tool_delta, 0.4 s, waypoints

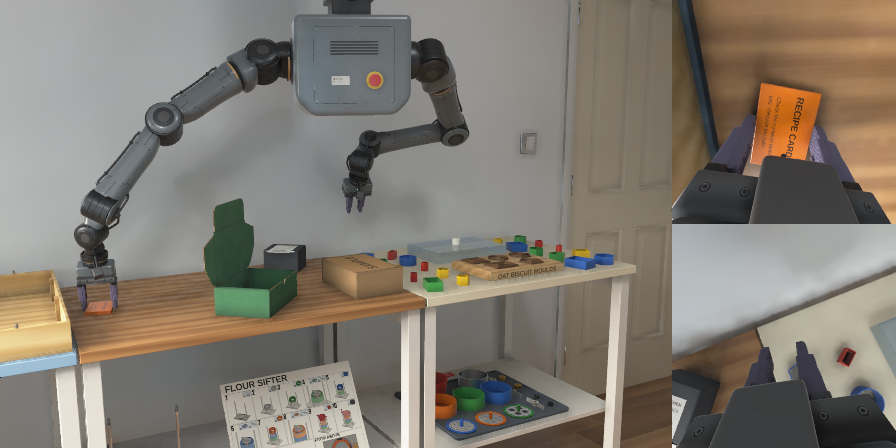R 59 326 2343, -11 83 55, 97 -3 24, 30. L -649 497 1757, -4 98 21, 98 0 22, 68. Base. Camera 515, 0 16 99, 100 2 0

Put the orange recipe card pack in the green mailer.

R500500500 L507505435500500500498 B500500500
